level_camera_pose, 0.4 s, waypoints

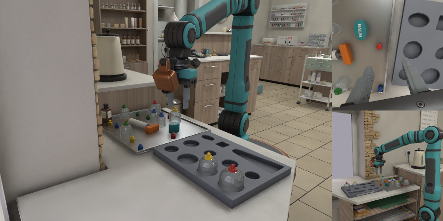R 45 233 822, 1 100 0, 83 -1 -56, 49. Camera 1096, 1 30 95, 100 -2 0
R511558455501600500583499444049

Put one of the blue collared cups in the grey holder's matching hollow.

R497572490499600500595500468049
